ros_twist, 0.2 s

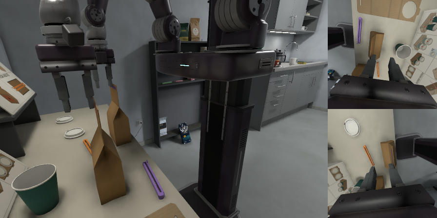R 379 -136 1027, 0 0 -100, -100 -1 0, 36. L 474 108 1028, 0 0 -100, 100 -4 0, 36. Base. Camera 474 491 1127, -46 -82 -33, -87 50 -3

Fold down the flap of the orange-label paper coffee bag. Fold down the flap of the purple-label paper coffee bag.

right_twist: {linear: {x: -0.065, y: -0.001, z: -0.010}, angular: {x: 0.00, y: 0.00, z: 0.00}}
right_gripper: {position: 0.036}
left_twist: {linear: {x: -0.066, y: 0.004, z: -0.009}, angular: {x: 0.00, y: 0.00, z: 0.00}}
left_gripper: {position: 0.036}
cmd_vel: {linear: {x: 0.000, y: 0.000}, angular: {z: 0.00}}
